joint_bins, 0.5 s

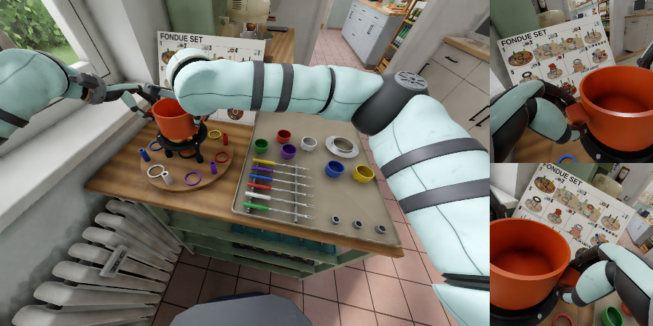R joints 110 33 -73 93 87 -103 143, 588 65 158, 19 30 -93, 94 -33 8, 21, tips 12 24 104, 17 60 105, 3 54 105. L joints 73 66 -38 88 116 -69 46, 631 196 157, -8 -54 -84, -96 27 -7, 18, tips 12 -23 104, 20 -59 105, 6 -48 105. Torso joints 165. Base. Head -6 36. Camera 201 -8 424, 64 -9 -76, -11 -99 3

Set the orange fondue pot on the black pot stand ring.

122 127 125 131 120 131 131 19 128 128 128 128 128 128 128 128 128 119 127 128 131 122 135 124 11 128 128 128 128 128 128 128 128 128 128 128 128 128 128 128
